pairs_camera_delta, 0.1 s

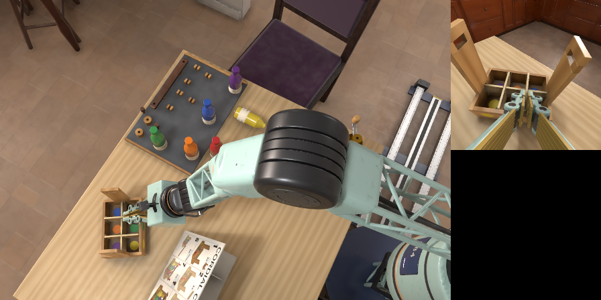R -302 211 1198, -67 28 68, -7 -94 33, 3. Base. Camera 1276, 0 -33 -94

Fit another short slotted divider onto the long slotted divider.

position x=+0 y=+2 z=+6 grip=-3 | base forward=+0 left=+0 turn_left=+0.0
